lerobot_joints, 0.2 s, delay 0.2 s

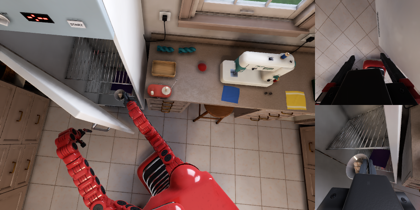R joints 1 12 2 29 -4 -31 40, 764 -219 892, 84 -13 -53, -42 -77 -48, 5. L joints 36 33 -22 3 8 -36 22, 696 190 867, 0 0 -100, 19 -98 0, 80. Torso joints 538. Camera 351 -179 2010, 17 -15 -97, -64 -77 1
{"right_j1.pos": 0.6, "right_j2.pos": 11.8, "right_j3.pos": 1.7, "right_j4.pos": 28.8, "right_j5.pos": -3.7, "right_j6.pos": -31.0, "right_j7.pos": 40.2, "right_grip.pos": 6, "left_j1.pos": 36.1, "left_j2.pos": 33.3, "left_j3.pos": -22.5, "left_j4.pos": 3.1, "left_j5.pos": 7.5, "left_j6.pos": -36.4, "left_j7.pos": 21.7, "left_grip.pos": 100, "t1.pos": 537.6}

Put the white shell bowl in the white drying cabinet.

{"right_j1.pos": -8.8, "right_j2.pos": 19.3, "right_j3.pos": 4.5, "right_j4.pos": 17.3, "right_j5.pos": -20.9, "right_j6.pos": -24.5, "right_j7.pos": 59.1, "right_grip.pos": 0, "left_j1.pos": 36.1, "left_j2.pos": 33.3, "left_j3.pos": -22.5, "left_j4.pos": 3.1, "left_j5.pos": 7.5, "left_j6.pos": -36.5, "left_j7.pos": 21.7, "left_grip.pos": 100, "t1.pos": 537.6}
